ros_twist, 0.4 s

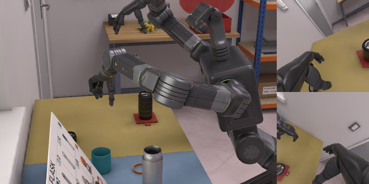R 448 -140 345, 0 0 -100, 100 0 0, 96, tips 15 -12 123, 21 106 124, 4 106 125, -13 107 122, -28 104 102. L 547 84 137, 0 0 -100, -59 81 0, 72, tips 15 -3 125, 23 -90 125, 6 -90 125, -10 -40 66, -22 -39 59. Base. Camera 425 1617 794, 0 -93 -38, -100 1 0

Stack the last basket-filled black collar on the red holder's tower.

right_twist: {linear: {x: 0.000, y: 0.000, z: 0.000}, angular: {x: 0.00, y: 0.00, z: 0.00}}
right_gripper: {position: 0.096}
right_thumb: {thumb_x: 0.000, thumb_y: 0.000, thumb_z: 0.000}
right_index: {index_x: 0.000, index_y: 0.000, index_z: 0.000}
right_middle: {middle_x: 0.000, middle_y: 0.000, middle_z: 0.000}
right_ring: {ring_x: 0.000, ring_y: 0.000, ring_z: 0.000}
right_little: {little_x: 0.000, little_y: 0.000, little_z: 0.000}
left_twist: {linear: {x: 0.181, y: 0.119, z: -0.044}, angular: {x: 0.00, y: 0.02, z: 0.64}}
left_gripper: {position: 0.072}
left_thumb: {thumb_x: 0.000, thumb_y: 0.000, thumb_z: 0.000}
left_index: {index_x: 0.000, index_y: 0.000, index_z: 0.000}
left_middle: {middle_x: 0.000, middle_y: 0.000, middle_z: 0.000}
left_ring: {ring_x: 0.000, ring_y: 0.000, ring_z: 0.000}
left_little: {little_x: 0.000, little_y: 0.000, little_z: 0.000}
cmd_vel: {linear: {x: 0.000, y: 0.000}, angular: {z: 0.000}}
